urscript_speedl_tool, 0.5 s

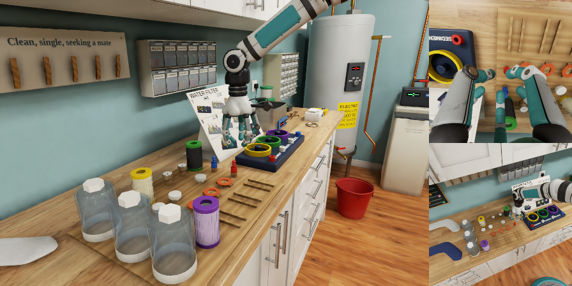R 75 281 820, 3 100 -1, -99 3 -10, 46, tips 0 -29 147, 28 -9 147, 24 33 147, -14 18 147, -39 -13 147. Base. Camera 416, -1 33 94, 100 3 0

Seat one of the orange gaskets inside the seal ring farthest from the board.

speedl(in_tool([0.099, 0.105, 0.101, -0.03, -0.03, -0.02]), a=5)
rq_move(181)
set_thumb([0.000, 0.000, 0.000])
set_index([0.000, 0.000, 0.000])
set_middle([0.000, 0.000, 0.000])
set_ring([0.000, 0.000, 0.000])
set_little([0.000, 0.000, 0.000])
set_base([0.000, 0.000, 0.000])
